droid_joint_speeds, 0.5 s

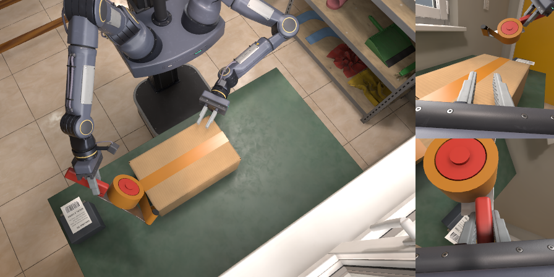R joints -1 27 -45 88 31 24 57, 551 -535 1085, 58 -26 -77, 67 -39 63, 22. L joints 38 95 54 111 133 26 -64, 494 -107 972, 53 -85 0, -85 -53 0, 26. Torso joints 579. Base. Camera 894 -369 2074, -29 21 -94, 53 85 3

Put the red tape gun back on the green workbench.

[0.89, 0.15, 0.56, -0.02, 0.84, 0.01, -0.46, 0.99, -0.22, -0.15, 0.25, -0.32, -0.11, -0.92, 0.35, 1.00, -0.001, 0.000, 0.000, 0.000]
